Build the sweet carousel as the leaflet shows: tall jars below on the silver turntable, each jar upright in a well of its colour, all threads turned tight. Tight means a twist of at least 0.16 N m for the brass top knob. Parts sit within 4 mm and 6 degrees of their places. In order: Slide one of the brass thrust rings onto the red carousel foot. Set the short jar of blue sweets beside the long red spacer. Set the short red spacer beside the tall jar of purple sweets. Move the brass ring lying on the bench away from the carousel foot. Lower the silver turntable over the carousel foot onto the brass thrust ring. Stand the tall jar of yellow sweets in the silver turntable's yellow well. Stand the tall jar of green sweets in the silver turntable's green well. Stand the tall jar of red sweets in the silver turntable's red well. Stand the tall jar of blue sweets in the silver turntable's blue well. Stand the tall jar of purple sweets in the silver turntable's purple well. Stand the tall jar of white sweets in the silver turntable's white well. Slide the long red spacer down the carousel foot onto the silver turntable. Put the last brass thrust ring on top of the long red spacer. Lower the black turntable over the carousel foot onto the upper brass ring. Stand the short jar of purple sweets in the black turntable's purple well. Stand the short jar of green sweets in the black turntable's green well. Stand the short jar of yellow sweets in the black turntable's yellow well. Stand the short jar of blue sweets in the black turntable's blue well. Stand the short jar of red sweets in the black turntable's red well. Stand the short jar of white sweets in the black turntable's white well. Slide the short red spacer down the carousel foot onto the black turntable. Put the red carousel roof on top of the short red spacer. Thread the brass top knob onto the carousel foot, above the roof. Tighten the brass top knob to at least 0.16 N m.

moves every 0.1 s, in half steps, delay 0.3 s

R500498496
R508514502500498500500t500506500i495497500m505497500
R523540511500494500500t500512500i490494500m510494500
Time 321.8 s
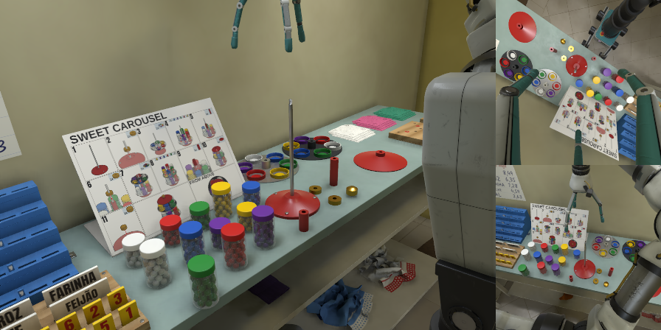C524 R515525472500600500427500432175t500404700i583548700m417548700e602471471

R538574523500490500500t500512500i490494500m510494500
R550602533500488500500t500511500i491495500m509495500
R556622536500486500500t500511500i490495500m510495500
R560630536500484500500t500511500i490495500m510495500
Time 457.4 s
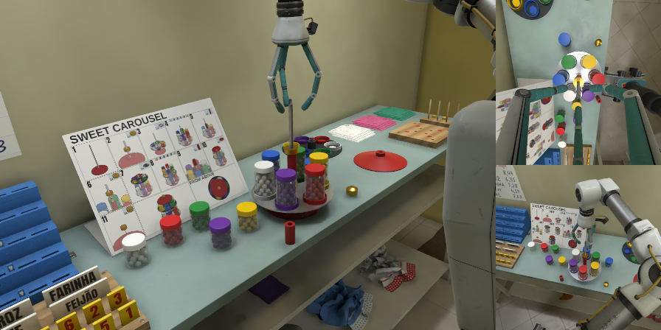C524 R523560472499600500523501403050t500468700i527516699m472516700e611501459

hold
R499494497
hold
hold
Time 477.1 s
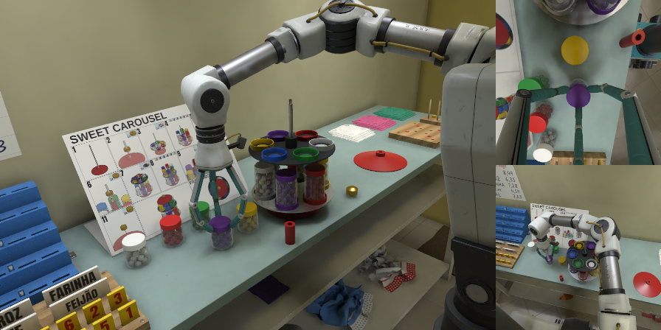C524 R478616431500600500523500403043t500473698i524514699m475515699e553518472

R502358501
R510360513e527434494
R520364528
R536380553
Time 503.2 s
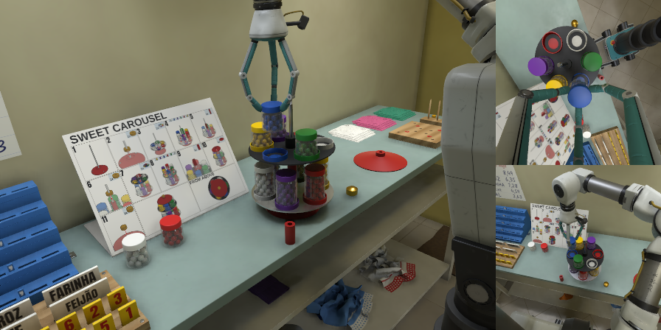C524 R511560459501600501479501402043t500475699i525515699m475515699e594486489

R500502496
hold
hold
R499498497
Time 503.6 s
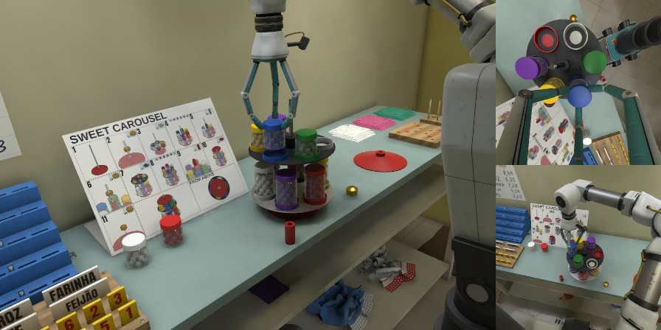C524 R512568458501600500479500402043t500475699i526515699m475515699e594489491

hold
R500506496499500502500
R501516494
R502522494
R502526496e499510506
R502526496e498508504
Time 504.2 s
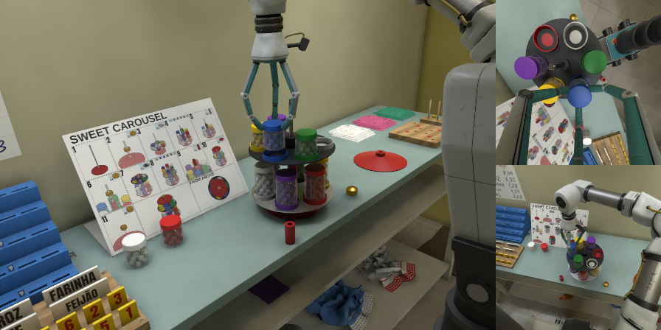C524 R511569458500600500479500402043t500475699i526515699m475515699e594490491

R500524496
R500516496
Ri477488492m521488493
hold
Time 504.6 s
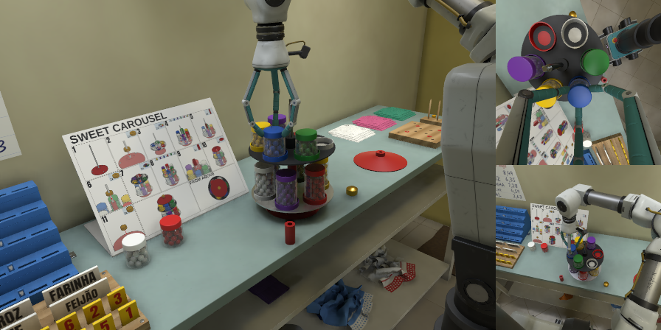C524 R512573458500600500479500402043t500475699i526515699m475515699e594491492

hold
Rt500511497i483491495m516491495
Rt500504499i494497499m506497499
Rt500499500i501500500m500501500
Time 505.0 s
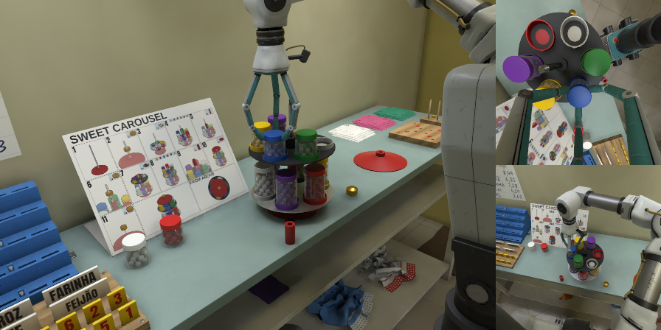C524 R512575458500600500479500402043t500475699i525515699m475515699e593491492

R499496497t500499500i501500500m499501500
R499480497t500498500i502501500m499501500
R500460496t500498500m498501500
R502448496t500493500i505503500m496502500
R502448496t500492500m495502500
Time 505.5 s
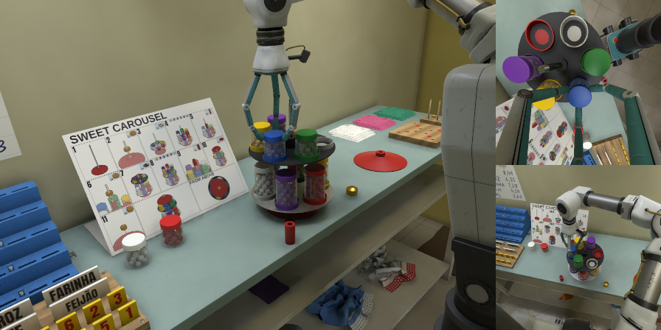C524 R511575458500600500479500402047t500473699i527516699m474516700e593491492

R501464498i503501500m497501500
hold
hold
hold
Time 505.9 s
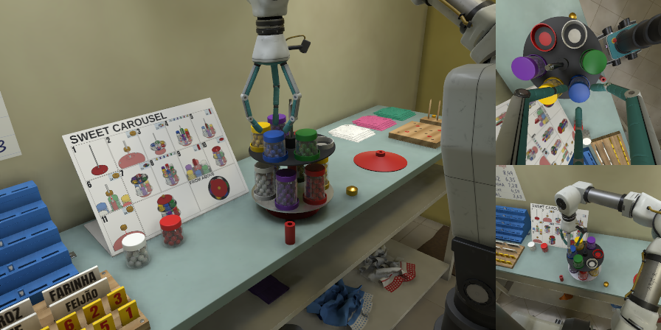C524 R512569458500600500479500402056t500466699i531518699m470518699e594489491

R500496496
hold
hold
hold
B499503500
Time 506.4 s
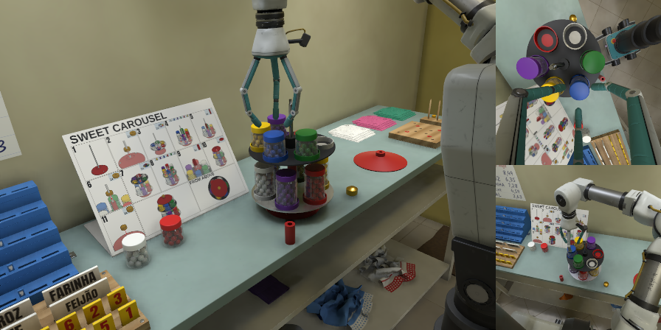C524 R512567458500600500479500402059t500464699i532518699m469518699e595488490

B497512500
B493526501
R493498491503498499500 B489541501
B487552501
B485558501
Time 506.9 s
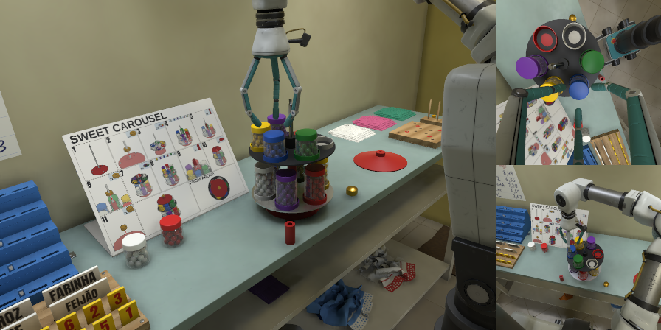C524 R511566457499600499479499402059t500464699i532518699m469518699e593488489

B484560501
B485557501
R507498503 B487550501
B489541502
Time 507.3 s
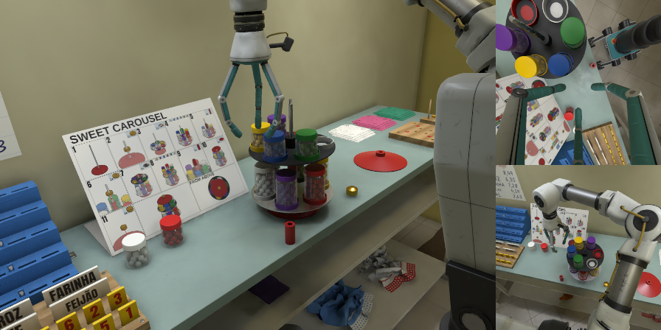C524 R498566439500600500481500402059t500464699i532518699m469518699e579488470

B491530501
B495516500
hold
hold
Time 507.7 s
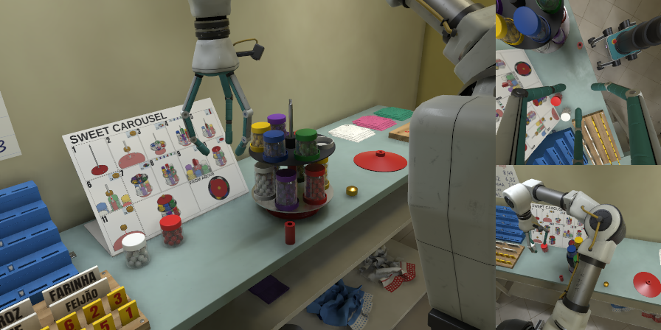C524 R484567419500600501481501402059t500464699i532518699m469518699e568488453

hold
hold
hold
hold
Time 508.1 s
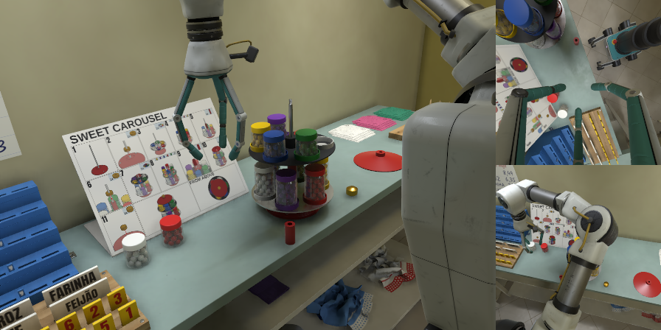C524 R483567416500600501481501402059t500464699i532518699m469518699e567488450

hold
hold
hold
hold
